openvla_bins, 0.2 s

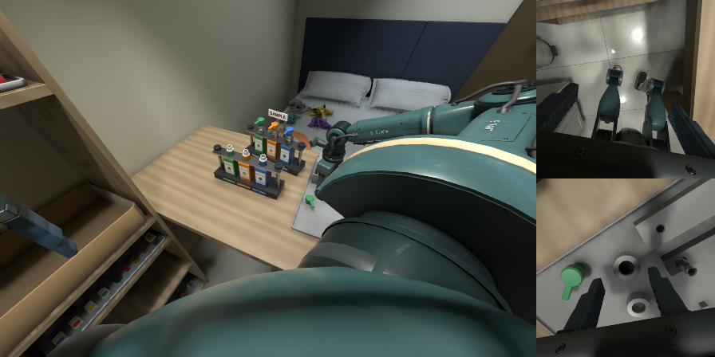R 208 17 671, -1 71 70, 66 -53 54, 54. L -295 115 192, 0 71 71, 71 -50 50, 110. Base. Head -45 45. Camera 548, 0 -71 -71

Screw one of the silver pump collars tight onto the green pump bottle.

128 136 139 130 128 128 125 128 128 128 128 128 128 255 128 128 128 128 128
